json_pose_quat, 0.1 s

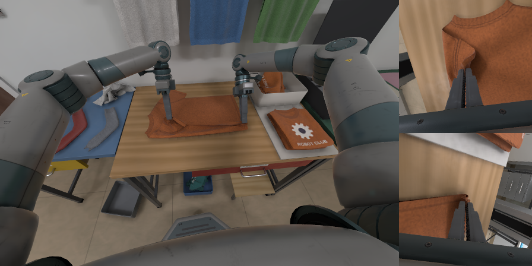R 552 -301 39, -70 4 -72, -71 4 70, 5. L 610 48 67, -38 2 -93, 92 -6 -38, 4. Base. Camera 131 -14 538, 60 -10 -79, -17 -99 0
{"right": {"position": [0.552, -0.301, 0.039], "rotation": [0.259, 0.636, -0.673, -0.274], "gripper": 0.005}, "left": {"position": [0.610, 0.048, 0.067], "rotation": [0.140, -0.714, -0.673, 0.132], "gripper": 0.004}, "base": [0.000, 0.000, 0.000]}

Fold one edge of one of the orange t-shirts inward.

{"right": {"position": [0.557, -0.301, 0.034], "rotation": [0.277, 0.628, -0.666, -0.292], "gripper": 0.007}, "left": {"position": [0.628, 0.047, 0.050], "rotation": [0.159, -0.710, -0.670, 0.146], "gripper": 0.000}}
